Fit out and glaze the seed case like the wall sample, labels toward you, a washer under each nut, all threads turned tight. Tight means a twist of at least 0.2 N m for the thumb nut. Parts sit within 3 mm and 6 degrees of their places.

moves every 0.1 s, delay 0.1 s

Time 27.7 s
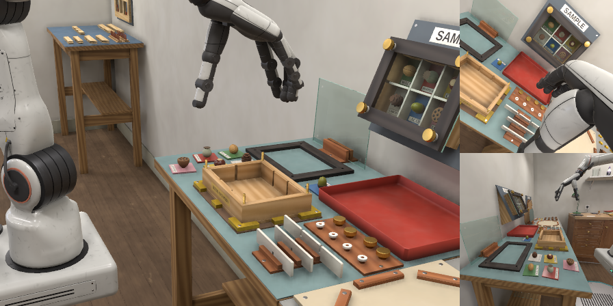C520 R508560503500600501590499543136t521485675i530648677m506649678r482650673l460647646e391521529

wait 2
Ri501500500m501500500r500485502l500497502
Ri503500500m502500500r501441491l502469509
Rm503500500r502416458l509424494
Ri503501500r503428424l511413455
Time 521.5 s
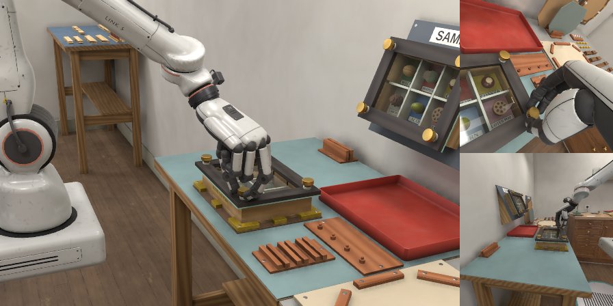C520 R510615526501600501581500442016t521549675i534587678m508586677r486557590l470556581e392499516

R501499501499546501500i498489497m500491497r500500496
R501499501500550501500r499501496l500501497
R501499501500552501500m500493497r499501496l500501497
R501499500500551501500
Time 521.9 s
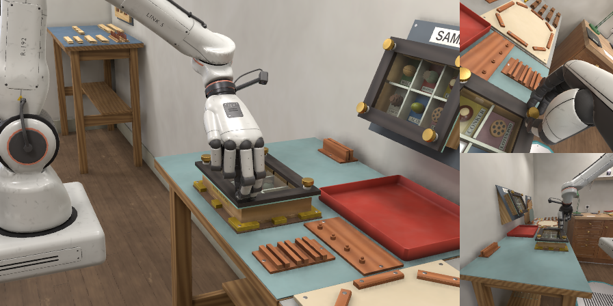C520 R510615526502600500523500403015t521549676i534586678m508585677r486558585l470557577e411499522

R501499500501551501500r500501496l500501497
R501499499501551501500
R501499499501551502500
R501499499501551501500t502518494r500502499l500501499
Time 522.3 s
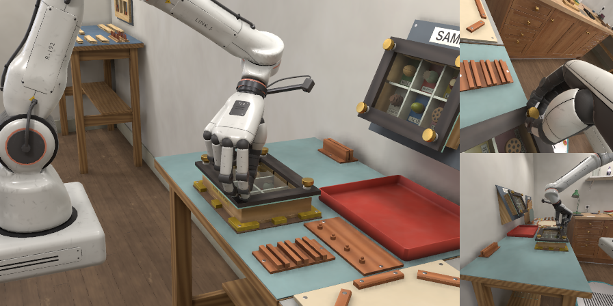C520 R511615526502600499447501415015t521549676i534586678m508585677r486558581l469559573e432504528

R500499499501552501500
R500499498502551500500
R500499498502551500500r499502499
R500499498502551500500
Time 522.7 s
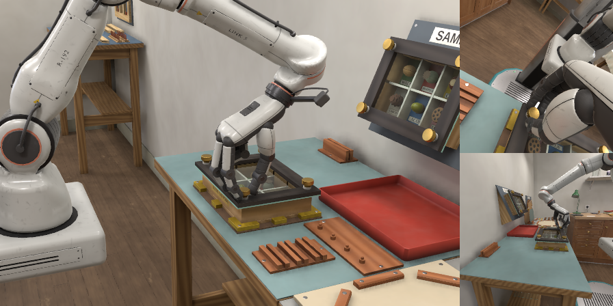C520 R511615525501600499403501477015t521549676i534586678m508585677r486560580l469560573e447511526

R500499498502552500500
R500498498502540500500
R500498499502518499500
hold
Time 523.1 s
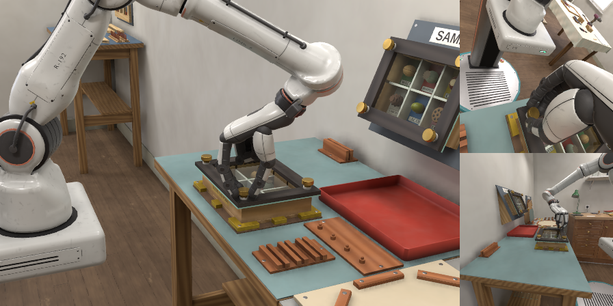C520 R511615525499600499409500541015t521549675i534586678m508585677r485561579l469560572e449512518

Rt502515495m501495498
R499498500501500499500t502511497i498492497m501496499
hold
hold
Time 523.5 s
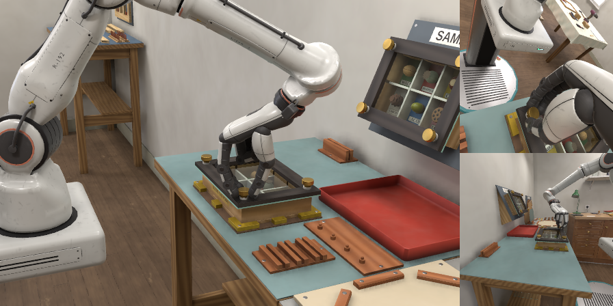C520 R511615525501600500409501542016t521549676i534586678m509586677r485561579l469560572e448511517

hold
hold
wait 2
R499498500500499500500t501506498i499496499m500498499
R499498500500498500500t500499500i500499500m500499500
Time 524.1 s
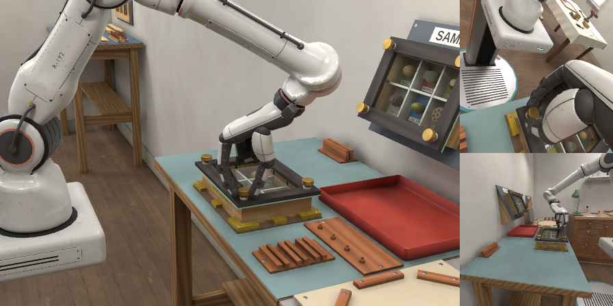C520 R511615525501600500409501542016t521549676i534586678m509586677r485561579l469560572e448511517

R499498500500495500500i500501500m500501500
R499498500500489500500t500499500i500502500m500502500
R499499500500473500500t500498500i500502500m500503500
R499499501499457500500t500497500i500503500m500503500
